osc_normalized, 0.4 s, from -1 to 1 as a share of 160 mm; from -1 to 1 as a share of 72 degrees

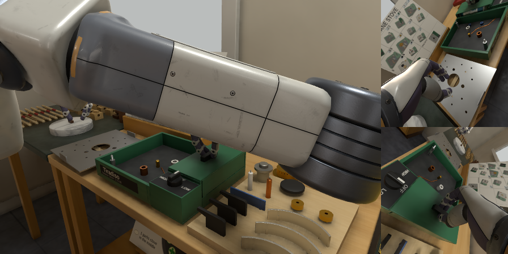R 477 -279 883, 19 -7 -98, 28 96 -1, 11, tips 15 31 125, 24 56 125, 7 57 125, -10 43 56, -22 42 51. L 485 185 931, 0 0 -100, -63 78 0, 24, tips 15 -27 124, 24 -66 125, 7 -67 125, -10 -40 66, -21 -39 59. Base. Camera -119 -509 1186, 85 40 -34, 41 -91 -3

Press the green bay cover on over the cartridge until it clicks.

[0.002, -0.001, 0.100, 0.000, 0.000, 0.000, 0.50, 0.000, -0.019, 0.000, 0.001, 0.045, 0.001, 0.000, 0.047, 0.001, 0.002, -0.004, 0.029, -0.003, -0.007, 0.026, 0.000, 0.000, 0.000, 0.000, 0.000, 0.000, 0.50, 0.000, 0.000, 0.000, 0.000, 0.000, 0.000, 0.000, 0.000, 0.000, 0.000, 0.000, 0.000, 0.000, 0.000, 0.000, 0.000, 0.000, 0.000]
